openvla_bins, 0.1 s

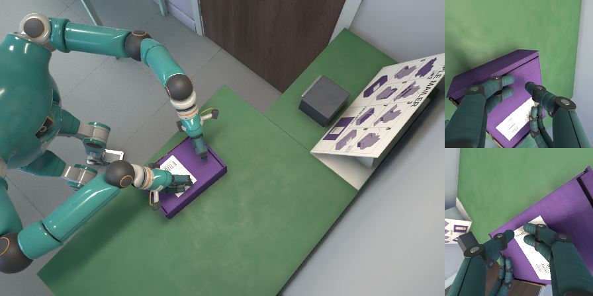R -113 109 1092, 60 19 78, -79 30 54, 14, tips 0 -16 145, 12 15 146, -12 15 146. L -61 16 1124, 23 76 60, 26 55 -79, 18, tips 0 19 145, 12 -16 146, -12 -16 146. Base. Camera 1159, -4 -32 -95

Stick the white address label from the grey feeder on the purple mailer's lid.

133 122 129 128 128 128 34 128 128 128 128 128 128 128 128 128 128 128 128 128 128 128 54 128 128 128 128 128 128 128 128 128 128 128 128
